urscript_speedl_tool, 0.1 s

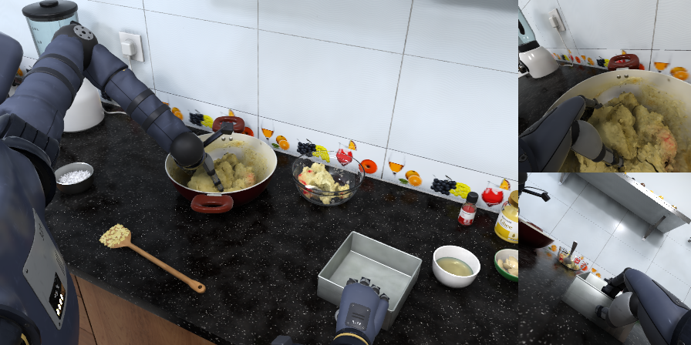R 174 695 596, 21 68 70, 29 -73 62, 7, tips 16 34 124, 20 57 125, 4 53 125, -12 51 122, -28 54 109. L -124 706 1011, 34 92 21, 45 4 -89, 83, tips 17 3 125, 21 -94 126, 4 -97 125, -13 -93 122, -28 -94 107. Camera 1649, 0 57 82, 100 0 0

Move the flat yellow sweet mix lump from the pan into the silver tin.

speedl(in_tool([0.000, 0.000, 0.000, 0.00, 0.00, 0.00]), a=5) # right
rq_move(255) # right
set_thumb([0.000, 0.000, 0.000]) # right
set_index([0.000, 0.000, 0.000]) # right
set_middle([0.000, 0.000, 0.000]) # right
set_ring([0.000, 0.000, 0.000]) # right
set_little([0.000, 0.000, 0.000]) # right
speedl(in_tool([0.000, 0.000, 0.000, 0.00, 0.00, 0.00]), a=5) # left
rq_move(146) # left
set_thumb([-0.004, -0.023, -0.007]) # left
set_index([0.005, 0.013, -0.002]) # left
set_middle([0.000, 0.016, 0.000]) # left
set_ring([-0.001, 0.013, -0.001]) # left
set_little([-0.001, 0.020, 0.004]) # left
